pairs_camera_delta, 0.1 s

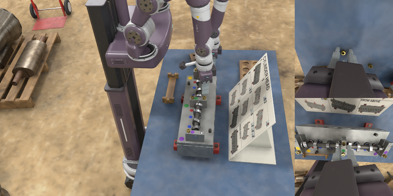R 246 -39 1391, 12 71 69, 6 69 -72, 22. L 373 -196 1842, 11 71 69, -18 70 -69, 27. Base. Camera 1196, -12 -71 -69

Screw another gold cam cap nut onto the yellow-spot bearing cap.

R: position x=+0 y=+0 z=+0 rotation rx=+0.1 ry=+0.0 rz=+0.0 | L: position x=+0 y=+0 z=+1 rotation rx=-0.5 ry=-0.2 rz=-0.4 grip=-27 | base forward=+0 left=+0 turn_left=+0.0
